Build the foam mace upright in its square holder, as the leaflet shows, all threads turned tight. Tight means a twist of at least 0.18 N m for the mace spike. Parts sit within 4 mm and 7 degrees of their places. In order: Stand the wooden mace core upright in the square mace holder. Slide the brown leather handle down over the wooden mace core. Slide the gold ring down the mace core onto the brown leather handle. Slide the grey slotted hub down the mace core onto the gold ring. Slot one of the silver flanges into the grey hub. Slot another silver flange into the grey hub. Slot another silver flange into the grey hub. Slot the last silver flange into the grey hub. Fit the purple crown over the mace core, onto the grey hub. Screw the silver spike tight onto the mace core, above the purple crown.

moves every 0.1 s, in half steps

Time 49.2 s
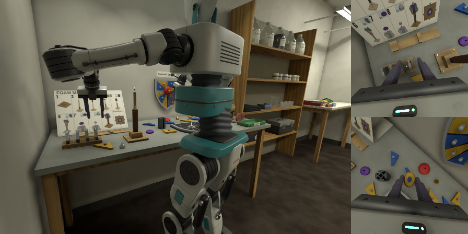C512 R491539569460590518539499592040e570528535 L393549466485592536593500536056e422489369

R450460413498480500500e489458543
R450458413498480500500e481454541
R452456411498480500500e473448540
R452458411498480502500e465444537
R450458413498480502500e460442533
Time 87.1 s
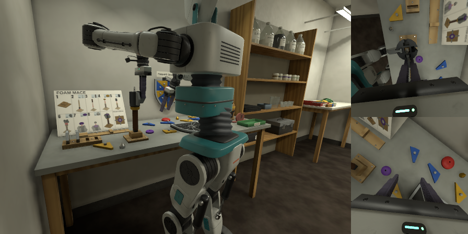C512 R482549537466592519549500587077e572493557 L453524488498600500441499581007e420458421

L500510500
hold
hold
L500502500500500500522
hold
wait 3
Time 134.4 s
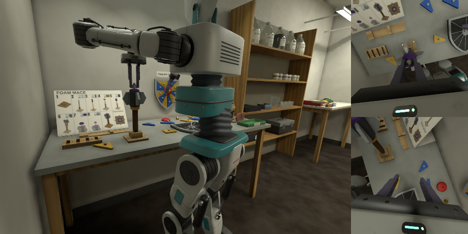C512 R482521535461592497491500600075e577480560 L443508481500600500594500534027e418458412

L500506500500608500500
L500506500500608500500e500498498
L500506500500608500500e502486496
L500506500500608500500
L500506498500608500500
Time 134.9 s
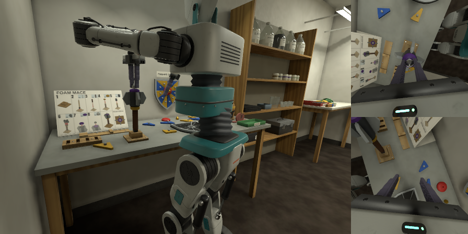C512 R482522535461592497491500600075e577480560 L443508481500600500584500446027e418458412

L500506498500608500500
L500506500500608500500e500504504
L500506500500608500500e502486498
L500506500500608500500
L500506500500608500500e500502500
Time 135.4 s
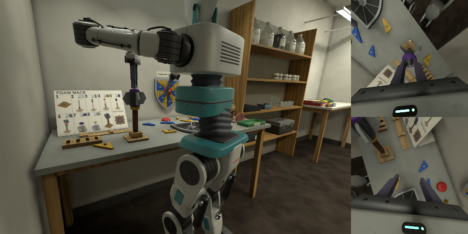C512 R482521535461592497491500600075e577480560 L443508481500600500488500401027e418458412

L500506500500608500500
L500506500500608500500
L500506500500608500500e498508498
L500506500500608500500e499488492
L500506500500608500500
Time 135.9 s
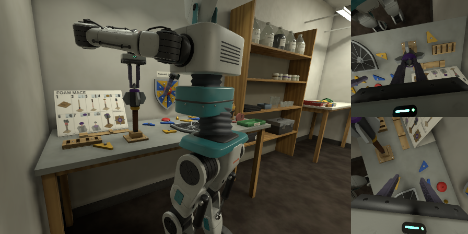C512 R482521535461592497491500600075e577480560 L443508481500600500409500458027e418458412

L500506500500600500500
L500506500500562500500e500502500
L500504500500524500500
hold
hold
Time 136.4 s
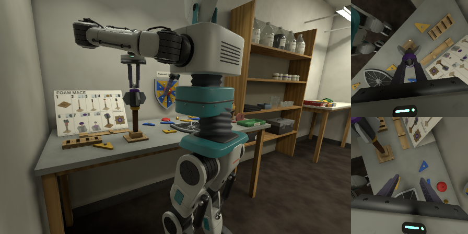C512 R482521535461592497491500600075e577480560 L443508481500600500400500506027e418458412

L500506500500500500513
hold
hold
hold
hold
hold
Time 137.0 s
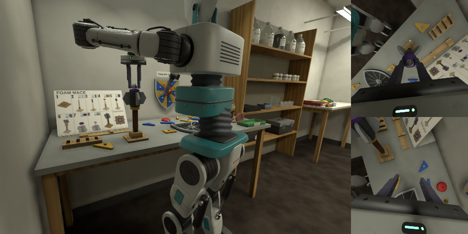C512 R482522535461592497491500600075e577480560 L443509481500600500400500506040e418458412

L500500500500492500500
L500500500500456500500
L500500500500418500500
L500500500500402500500
L500498500500398500500e502486496
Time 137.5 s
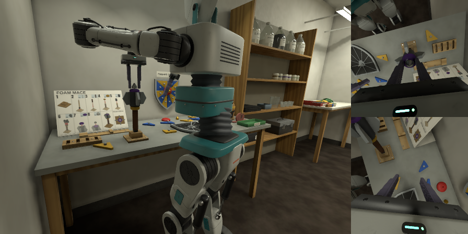C512 R482521535461592497491500600075e577480560 L443509481500600500415500447040e418458412

L498498500500396500500
L500500500500398500500
L500500500500398500500e502488496
L500500500500398500500
L500500500500398500500
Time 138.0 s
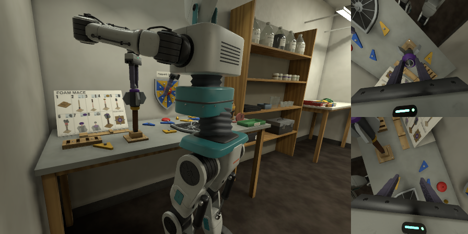C512 R482521535461592497491500600075e577480560 L443509481500600500497500400040e418454411

L500500500500398500500e502488498
L500500500500396500500
L500500500500396500500e504484498
L500500500500398500500
L500500500500398500500
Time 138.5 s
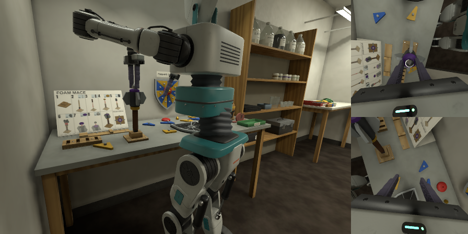C512 R482522535461592497491500600075e577480560 L443509481500600500582501443040e419451410

L500500500498398500500e504484500
L500500500500398500500
L500500500500398500500
L500500500500398500500e504484498
L500500500500398500500
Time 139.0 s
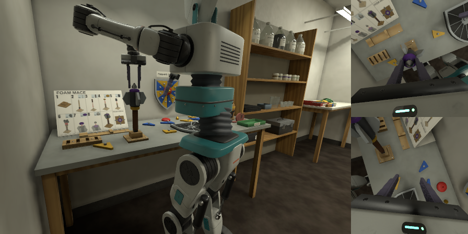C512 R482521535461592497491500600075e577480560 L443509481499600500593501536040e420447410

L502500500500398500500
L500500500500398500500e506484498
L500500500500396500500
L500500500500396500500
L500500500500398500500e506482496
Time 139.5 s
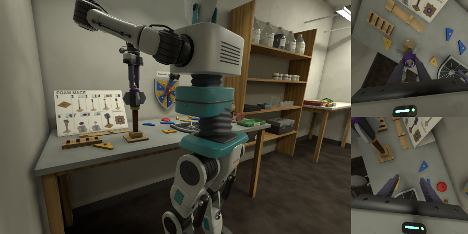C512 R482522535461592497491500600075e577480560 L443509481500600499521501598040e421443410

L500498500502398500500
L500500500500398500500
R500500500 L500500500500398500500e508482497
L500500500500406500500
L500500500500442500500
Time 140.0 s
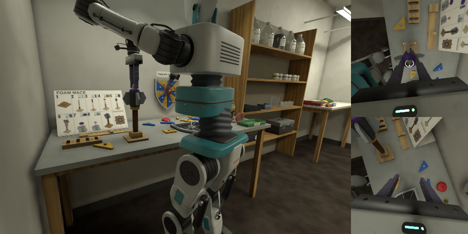C512 R482521535461592497491500600075e577480560 L443509481500600500436500577040e423438409

L500500500500480500500
hold
hold
L500500500500500500460
hold
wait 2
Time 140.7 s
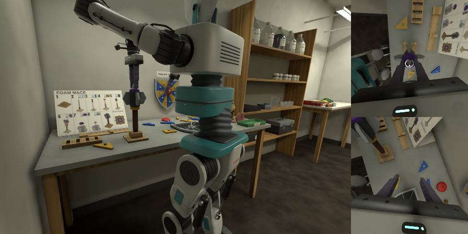C512 R482521535461592497491500600075e577480560 L443509481500600499433501574027e423438409

hold
hold
L500500500500508500500
L500500500500544500500
L500500500500580500500e494512498
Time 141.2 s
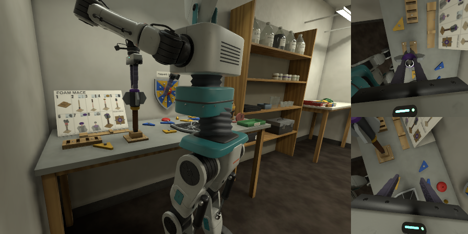C512 R482521535461592497491500600075e577480560 L443509481500600500452500588027e423439409

L500500500500596500500
L500500500500600500500
L500500500500602500500e494514500
L500500500500602500500
L500500500500602500500
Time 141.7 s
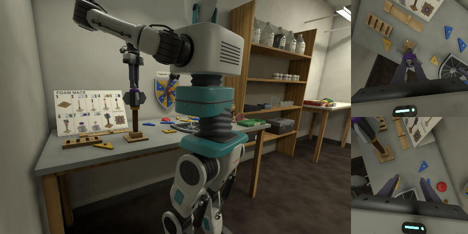C512 R482521535461592497491500600075e577480560 L443509481500600500545500590027e421443409

L500500500500602498500e494514500
L500500500500600498500
L500500500500600500500
L500500500500602500500
L500500500500602500500e498510500
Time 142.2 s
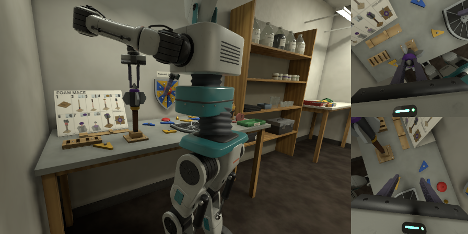C512 R482522535461592497491500600075e577480560 L443509481500600500599500514027e420448410

L500500500500602500500
L500500500500600500500
L500500500500600500500
L500500500500602500500e498508502
L500500500500602500500
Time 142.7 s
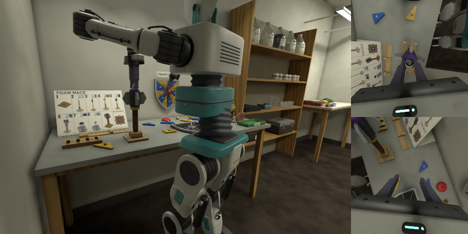C512 R482521535461592497491500600075e577480560 L443509481500600500568500426027e419451410

L500500500500602500500
L500500500500602500500
L500500500500600500500e498508502
L500500500500600500500
L500500498500602500500
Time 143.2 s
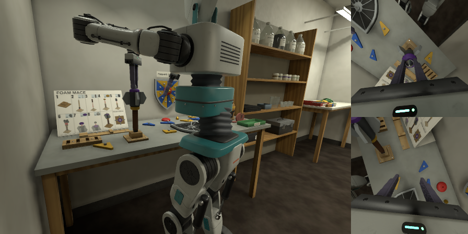C512 R482521535461592497491500600075e577480560 L443509481500600501478500403027e418455411

L500500498500602500500e498510500
L500500500500600500500
L500500500498600500500
L500500500498602500500e500506506
L500500500500602500500
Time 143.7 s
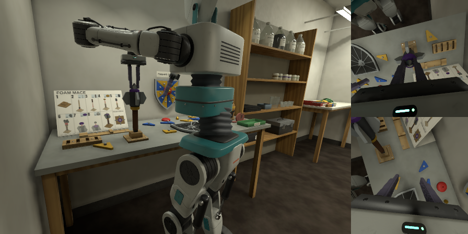C512 R482522535461592497491500600075e577480560 L443509481500600500411500454027e418457412

L500500500500594500500
L500500500500558500500
L500500500500520500500
hold
hold
L500500500500500500513
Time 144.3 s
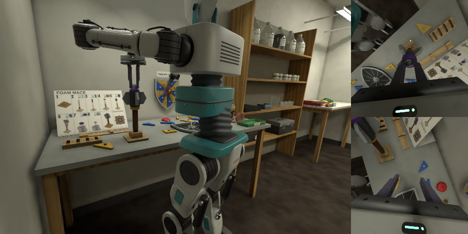C512 R482521535461592497491500600075e577480560 L443509481500600500400500498027e418459412

hold
hold
hold
L500500500500492500500
L500500500500456500500
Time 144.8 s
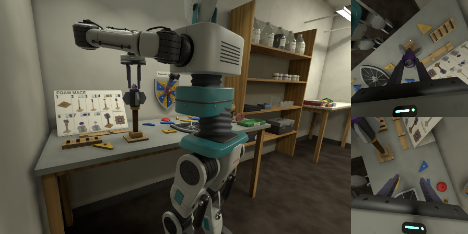C512 R482521535461592497491500600075e577480560 L443509481500600500400500491040e418459412

L500500500500418500500e502486496
L500500500500402500500
L500500500500398500500
L500500500500396500500
L500500500500398500500e502486496
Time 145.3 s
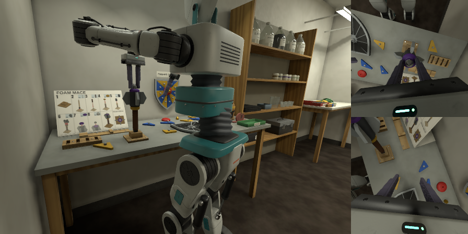C512 R482521535461592497491500600075e577480560 L443509481500600500449500414040e418457412

L500500500500398500500
L500500500500398500500
L500500500500398500500e502488498
L500500500500398500500
L500500498498396500500
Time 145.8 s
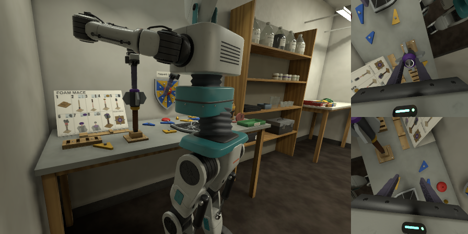C512 R482521535461592497491500600075e577480560 L443509481500600501533501406040e418453411

L500500500498396500500e504482498
L500500500500398500500
L500498500500398500500
L500500500500398500500
L500500502500398500500e504484498
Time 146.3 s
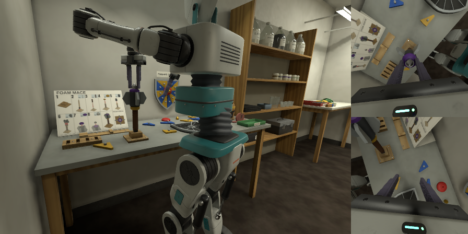C512 R482521535461592497491500600075e577480560 L443509481500600500599500485040e419450410

L500500500500398500500
L500500498500398500500
L500500500500398500500e506482500
L500500500500398500500
L500500500500398500500
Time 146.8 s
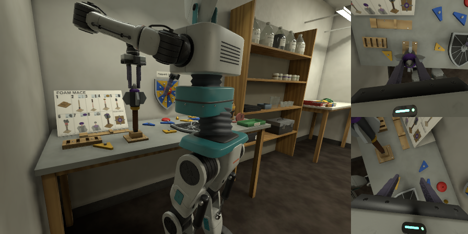C512 R482521535461592497491500600075e577480560 L443509481500600500567500574040e420445410

L500500500500396500500
L500500500500396500500e506482496
L502500500500398500500
L500500500500398500500
L500500500500398500500e508480497
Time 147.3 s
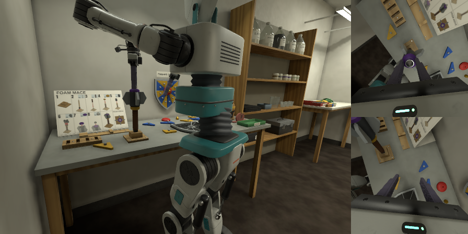C512 R482521535461592497491500600075e577480560 L443509481500600499475501597040e422441409

L500500500500398500500
L500498500500406500500
L500500500500442500500
L500500500500480500500
L500500500
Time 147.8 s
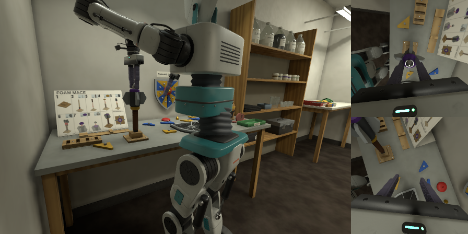C512 R482521535461592497491500600075e577480560 L443509481500600500428501569040e423438409

hold
L500500500500500500460
hold
hold
hold
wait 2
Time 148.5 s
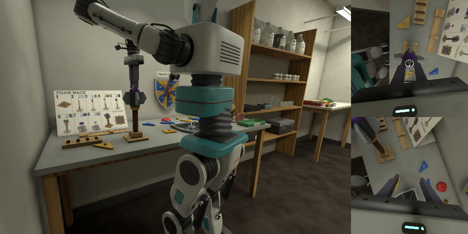C512 R482521535461592497491500600075e577480560 L443509481500600500428501569027e423438409

L500500500500508500500
L500500500500544500500e498502498
L500500500500582500500
L500500500500598500500
L500500500500602500500
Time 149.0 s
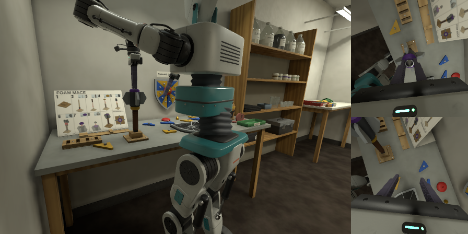C512 R482521535461592497491500600075e577480560 L443509481500600499472501596027e422440409

L500500500500604500500e494514498
L500500500500604500500
L500500500500602498500
L500500500500602498500e496514500
L500500500500602500500
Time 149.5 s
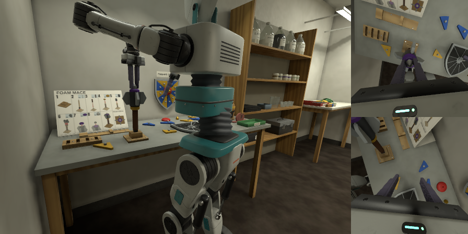C512 R482522535461592497491500600075e577480560 L443509481500600500564500576027e421445410

L500500500500602500500
L500500500500602500500
L500500500500602500500e496510500
L500500500500604500500
L500500500500604500500
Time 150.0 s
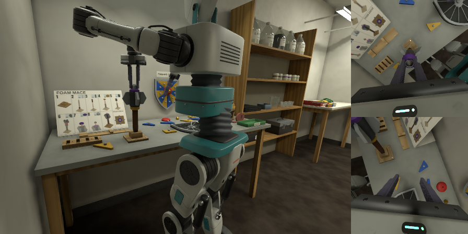C512 R482521535461592497491500600075e577480560 L443509481500600500599500489027e419449410

L500500500500602500500e498510502
L500500500500602500500
L500500500500602500500
L500500500500602500500
L500500500500604500500e498510502
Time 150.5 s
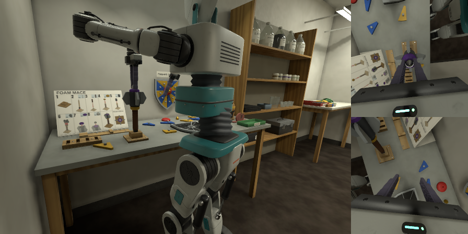C512 R482521535461592497491500600075e577480560 L443509481500600500546501411027e418453411

L500500500500604500500
L500500500500602500500
L500500500500602500500e498508500
L500500500498602500500
L500500498500602500500
